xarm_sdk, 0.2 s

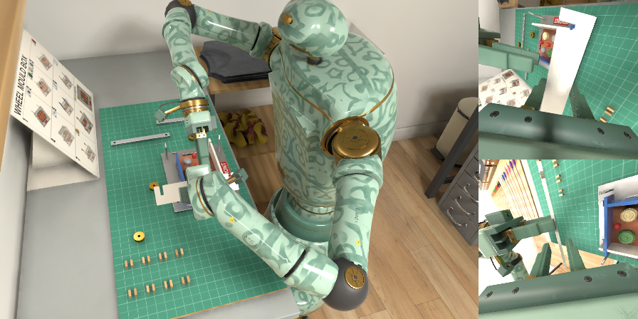R 440 121 182, 0 71 -71, 0 -71 -71, 28. L 474 167 150, 1 -70 -71, -1 71 -70, 43. Base. Camera 598 775 867, -25 -67 -70, -95 29 6
right.set_servo_cartesian([439.7, 121.4, 181.7, -135.0, 0.0, -0.1])
right.set_gripper_position(216)
left.set_servo_cartesian([474.5, 166.9, 149.9, -135.3, 0.0, -179.5])
left.set_gripper_position(332)
base.move(0.0, 0.0, 0.0)

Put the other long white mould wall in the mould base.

right.set_servo_cartesian([439.8, 120.9, 181.0, -135.0, 0.0, -0.1])
left.set_servo_cartesian([475.1, 167.0, 149.4, -135.3, -0.1, -179.5])
left.set_gripper_position(257)
base.move(0.1, 0.0, 0.0)
